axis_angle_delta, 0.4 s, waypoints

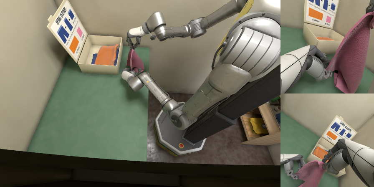R 591 62 1027, 15 8 -98, 88 45 17, 1, tips 16 36 134, 25 51 135, 2 54 137, -11 50 131. L 572 102 833, 17 -78 -60, -97 -24 4, 12, tips 16 -34 134, 25 -61 136, 6 -63 135, -11 -63 131. Base. Camera 163 632 1654, 26 -43 -87, -83 -56 3

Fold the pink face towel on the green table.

right position: 0.0 0.0 0.0; gripper: 0.0; thumb: 0.4 3.2 -1.4; index: -0.5 -1.7 -0.9; middle: 0.4 -1.2 -0.7; ring: 0.0 0.2 0.1
left position: 0.0 0.0 0.0; gripper: 0.0; thumb: 0.1 -0.6 0.0; index: 0.0 0.9 -0.1; middle: 0.0 0.8 0.0; ring: 0.0 0.8 0.0
base: 0.0 0.0 0.0
